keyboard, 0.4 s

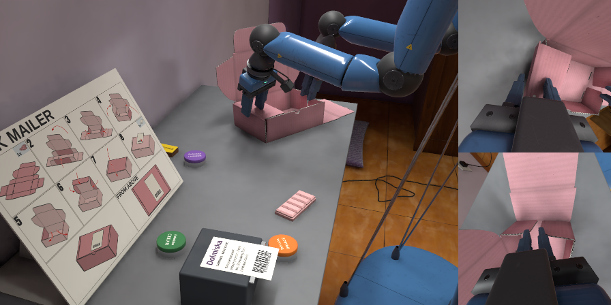R 247 500 1310, -19 97 15, 64 24 -73, 17. L 70 487 1168, -8 93 35, 75 -17 64, 41. Base. Camera 575, 0 47 88, 100 -1 0

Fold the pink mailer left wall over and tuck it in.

R> d2 f2 s1 L> a5 f4 s10 i2 e2 l14 x1
